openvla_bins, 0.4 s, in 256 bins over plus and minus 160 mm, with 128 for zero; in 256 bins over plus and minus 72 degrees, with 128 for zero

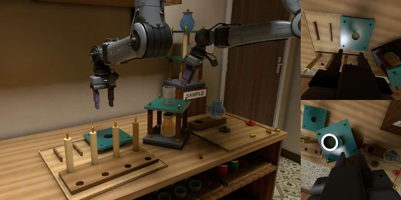R 163 -86 1109, -32 85 42, 49 -23 84, 36. L -193 19 1014, 0 96 27, 85 -14 50, 50. Base. Camera 1292, 1 -96 -27

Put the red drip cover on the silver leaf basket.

204 157 167 121 157 128 98 128 128 128 128 128 128 135 128 128 128
